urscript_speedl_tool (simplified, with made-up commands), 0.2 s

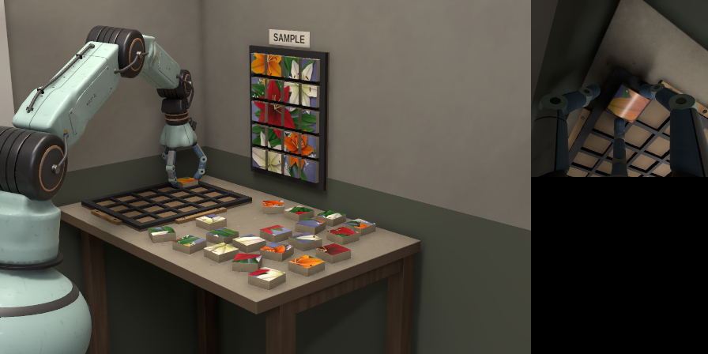R -226 512 1938, 3 100 9, 66 5 -75, 63, tips 0 -40 147, 35 20 147, -34 19 146. Base. Camera 542, 0 26 97, 100 1 0

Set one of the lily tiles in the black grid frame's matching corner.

speedl(in_tool([0.000, 0.000, 0.000, 0.00, 0.00, 0.00]), a=5)
rq_move(131)
set_thumb([0.000, 0.000, 0.000])
set_index([0.006, 0.001, -0.002])
set_middle([-0.005, 0.003, 0.002])
set_base([0.000, 0.000, 0.00])
